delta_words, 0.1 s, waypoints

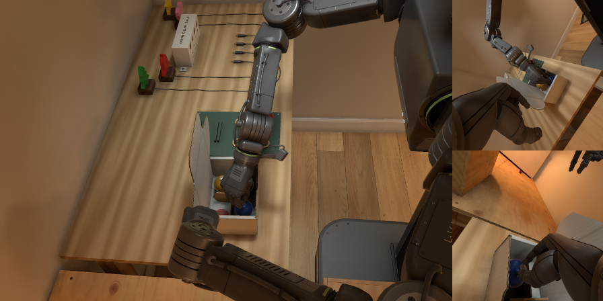R -48 907 551, 0 100 -5, -57 -4 -82, 2, tips 13 28 104, 13 49 105, 5 37 56, -8 34 50, -18 34 45. L -120 724 363, -33 94 8, -25 0 -97, 24, tips 13 -14 104, 13 -65 105, 5 -36 62, -9 -34 56, -18 -32 50. Base. Camera 983, -8 78 62, 100 10 0

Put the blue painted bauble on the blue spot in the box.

R down 12 near 1 tipaway 0 close 2t500505499i501495499m500500500r500500500l500500500 L away 1 tipaway 0t501499500i501500500m500500500r500499499l500500500 B500500500
